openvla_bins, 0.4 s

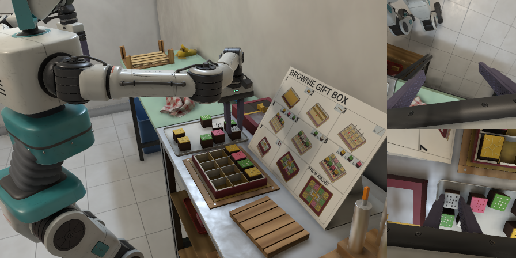R 146 -3 1225, 8 88 47, -95 21 -23, 32. L -464 -260 1391, 8 88 46, -72 -27 64, 128. Base. Camera 620, -8 -88 -47

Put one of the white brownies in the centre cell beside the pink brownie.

124 100 108 128 128 128 64 128 128 128 128 128 128 255 128 128 128
